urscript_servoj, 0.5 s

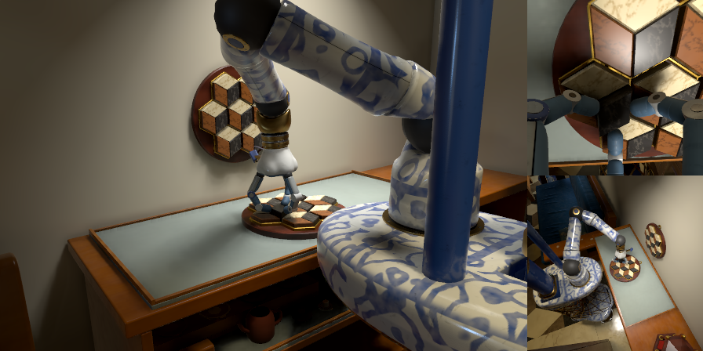R joints -69 60 -76 127 69 61 73, 406 57 46, -3 -4 -100, -51 -86 5, 37, tips 0 -27 133, 22 13 133, -23 13 132. Torso joints 538. Base. Camera -343 622 374, 79 -55 -25, -58 -82 -3
servoj([-1.2128, 1.0474, -1.3232, 2.2165, 1.2025, 1.0664, 1.2727])
rq_move(189)
set_thumb([0.000, -0.027, 0.133])
set_index([0.022, 0.013, 0.133])
set_middle([-0.023, 0.013, 0.132])
set_torso([0.538])
set_base([0.000, 0.000, 0.0000])

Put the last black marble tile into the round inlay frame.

servoj([-1.2032, 1.0529, -1.3047, 2.2082, 1.2185, 1.0614, 1.2719])
rq_move(183)
set_thumb([0.000, -0.028, 0.133])
set_index([0.023, 0.014, 0.133])
set_middle([-0.024, 0.015, 0.133])
set_base([0.000, 0.000, 0.0002])
